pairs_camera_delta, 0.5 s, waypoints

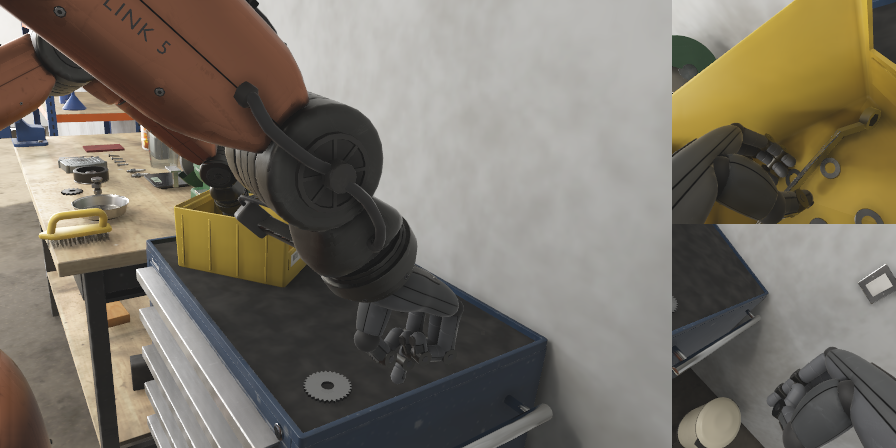R 51 119 425, -6 94 34, 83 -14 54, 0, tips 17 37 67, 15 40 104, 5 37 62, -8 34 56. L -172 56 1091, 13 98 16, 1 16 -99, 26, tips 13 -19 105, 18 -58 105, 3 -57 105, -11 -56 102. Camera 455, 6 -94 -34

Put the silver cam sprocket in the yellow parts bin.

R: position x=+0 y=+0 z=+0 thumb thumb_x=+0 thumb_y=+0 thumb_z=+0 index index_x=+0 index_y=+1 index_z=+0 middle middle_x=+0 middle_y=+0 middle_z=+0 ring ring_x=+0 ring_y=+0 ring_z=+0 | L: position x=+9 y=-130 z=-47 grip=+1 thumb thumb_x=-1 thumb_y=-1 thumb_z=+0 index index_x=+0 index_y=-1 index_z=+0 middle middle_x=+0 middle_y=-2 middle_z=+1 ring ring_x=+1 ring_y=-3 ring_z=+0
